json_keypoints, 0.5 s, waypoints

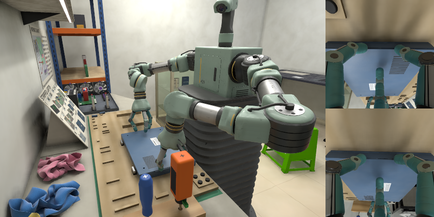R 411 -86 53, 2 28 -96, -88 47 11, 60, tips 0 -38 146, 33 20 146, -33 19 147. L 409 215 54, 4 -22 -98, 85 52 -8, 58, tips 0 40 147, 35 -14 146, -29 -17 146. Base. Camera 651 753 467, -36 -87 -33, -92 38 0
{"right": {"points": [407.9, -119.2, 168.3, 445.8, -104.8, 48.6, 376.0, -67.5, 57.5], "thumb": [0.0, -37.5, 146.4], "index": [32.7, 20.0, 145.5], "middle": [-32.5, 18.7, 146.6]}, "left": {"points": [404.4, 241.3, 170.8, 442.1, 235.5, 50.5, 375.6, 195.1, 56.9], "thumb": [0.0, 39.9, 146.8], "index": [35.1, -14.0, 145.5], "middle": [-29.0, -16.6, 146.2]}, "base": [0.0, 0.0, 0.000]}

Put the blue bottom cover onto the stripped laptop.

{"right": {"points": [409.4, -118.7, 168.0, 439.9, -100.5, 49.1, 384.7, -71.0, 56.2], "thumb": [0.0, -32.4, 145.6], "index": [27.7, 19.6, 146.7], "middle": [-32.6, 18.9, 146.6]}, "left": {"points": [405.4, 241.3, 170.2, 435.4, 230.8, 50.6, 384.2, 199.8, 55.6], "thumb": [0.0, 34.9, 145.6], "index": [28.7, -16.4, 146.1], "middle": [-28.1, -16.0, 145.7]}}
